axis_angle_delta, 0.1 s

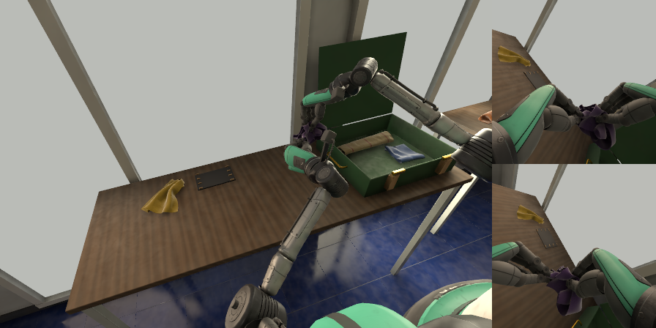R 627 -59 306, 8 5 -100, 82 56 10, 0, tips 17 39 125, 18 54 126, 2 48 126, -12 47 122, -28 49 110. L 593 -21 274, 76 -61 -22, -61 -79 7, 0, tips 13 -41 125, 22 -47 125, 3 -49 126, -12 -47 121, -28 -49 109. Base. Camera 56 294 700, 75 -18 -63, -29 -95 -8

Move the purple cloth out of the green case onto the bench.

right position: 0.0 0.0 0.0; thumb: 0.0 0.8 -0.4; index: 0.2 -0.2 -0.2; middle: 0.1 0.5 -0.1; ring: -0.2 1.2 0.1; little: -0.2 1.2 0.1
left thumb: 0.6 -3.2 -1.5; index: -0.4 1.5 -0.7; middle: 0.1 0.9 -0.4; ring: 0.0 0.0 0.0; little: 0.0 0.0 0.0
base: 0.0 0.0 0.0
